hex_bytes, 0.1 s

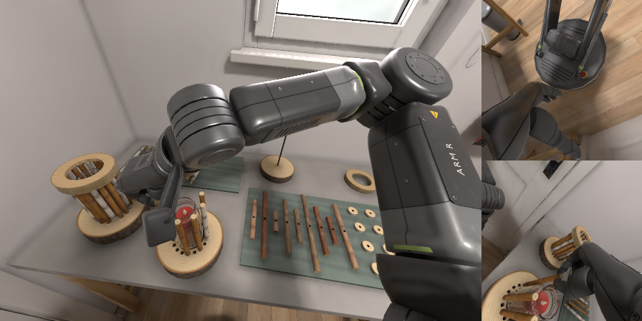R -142 288 196, -3 98 19, -99 -4 9, 0, tips 15 36 124, 16 58 125, 7 45 62, -10 42 56, -22 41 51. L -298 631 -64, -48 88 -4, -88 -48 2, 96, tips 15 12 123, 21 -106 124, 4 -106 125, -13 -107 122, -28 -104 102. Base. Head -24 32. Camera 1270, 5 65 76, 100 -7 0

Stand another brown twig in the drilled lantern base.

8027FF817800800800FEE800800800800800800800800800800800800800800800800800800800800800000800800800800800800800800800800800800800800800800800800800800
